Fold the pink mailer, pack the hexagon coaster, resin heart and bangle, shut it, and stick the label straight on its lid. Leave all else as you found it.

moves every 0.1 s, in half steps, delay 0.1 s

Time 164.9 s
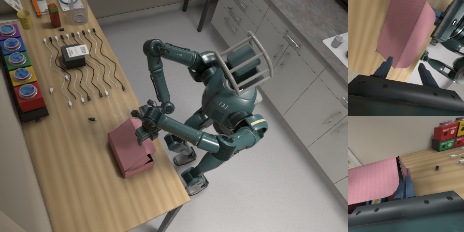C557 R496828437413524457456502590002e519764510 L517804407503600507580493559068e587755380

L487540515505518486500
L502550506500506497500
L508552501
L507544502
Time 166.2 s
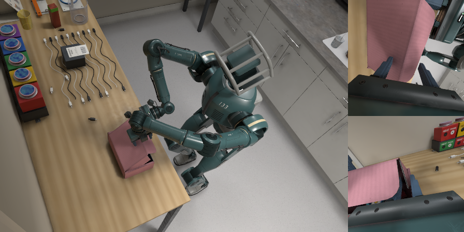C557 R496828437413523457456502590027e519764510 L515818412516598508587482546068e578765386

hold
R505502503502498499500
R528504516507498492500
R540504532511496489500
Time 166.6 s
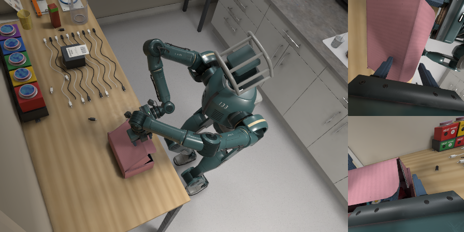C557 R497829438413525456455502589034e519764510 L515818412517598508587481545068e578765386

R531502549516496485500
R510500561519496485500e503478579
R487498568520494487500e502496613
R477498564519494488500e505510616
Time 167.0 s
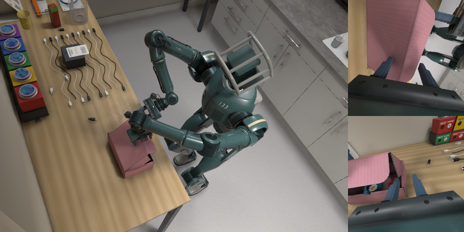C557 R502829449418539458452496588034e520760521 L515818412517598508587481545068e578765386

R483498536e503510569
R495498509e500506520
hold
hold
